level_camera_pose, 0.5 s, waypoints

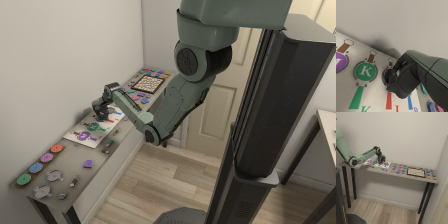R -359 774 953, 0 100 2, -77 -1 64, 0, tips 22 45 129, 25 65 131, 8 54 76, -14 52 68. Base. Camera 787, 2 60 80, 100 -3 0
R410693488500600502423499564000t500500500i500500500m500500500r500500500 B500500500

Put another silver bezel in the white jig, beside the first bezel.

R410694488500600501423500564000t500498500i500501500m500499501
